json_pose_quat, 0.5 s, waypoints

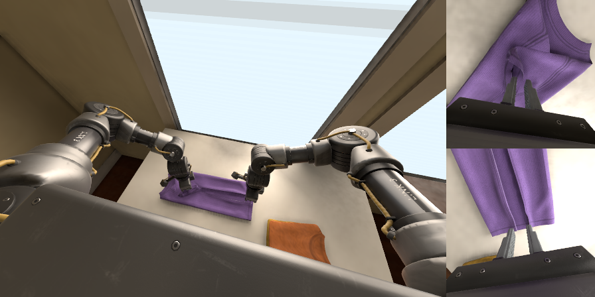R 378 -45 82, 0 0 -100, 100 1 0, 24. L 361 266 45, -1 0 -100, 85 52 0, 17. Base. Head 14 54. Camera 121 18 786, 56 14 -81, 25 -97 0
{"right": {"position": [0.378, -0.045, 0.082], "rotation": [0.000, 0.705, 0.709, 0.003], "gripper": 0.024}, "left": {"position": [0.361, 0.266, 0.045], "rotation": [0.003, -0.488, -0.873, 0.000], "gripper": 0.017}, "base": [0.000, 0.000, 0.000], "head": [0.249, 0.950]}

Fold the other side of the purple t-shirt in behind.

{"left": {"position": [0.359, 0.266, 0.025], "rotation": [0.001, -0.488, -0.873, 0.000]}}
